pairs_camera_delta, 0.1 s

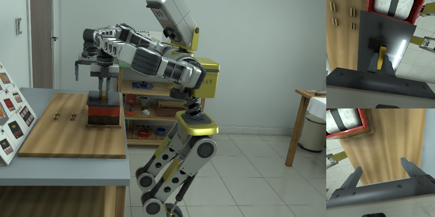R -359 -145 1539, -10 94 31, -98 -5 -17, 110. L -245 -63 1301, -9 95 31, 98 4 17, 15. Base. Camera 537, 10 -94 -32

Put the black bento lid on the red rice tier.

R: position x=-10 y=-3 z=+13 rotation rx=+0.2 ry=+0.0 rz=+0.2 | L: position x=-3 y=-11 z=+39 rotation rx=+0.3 ry=+0.0 rz=+0.1 grip=-15 | base forward=+0 left=+0 turn_left=+0.0
